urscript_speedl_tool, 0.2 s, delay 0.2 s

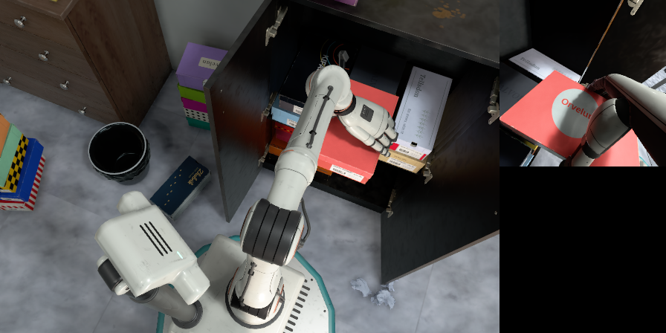R 322 1114 590, 1 98 20, 94 6 -33, 136, tips 22 -27 168, 30 158 171, 6 152 178, -17 151 173, -39 159 137. Base. Camera 1871, 0 92 38, 100 0 0

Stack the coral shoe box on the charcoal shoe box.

speedl(in_tool([0.145, 0.013, 0.043, 0.00, 0.00, 0.00]), a=5)
rq_move(0)
set_thumb([0.000, 0.000, 0.000])
set_index([0.000, 0.000, 0.000])
set_middle([0.000, 0.000, 0.000])
set_ring([0.000, 0.000, 0.000])
set_little([0.000, 0.000, 0.000])
set_base([0.000, 0.000, 0.00])
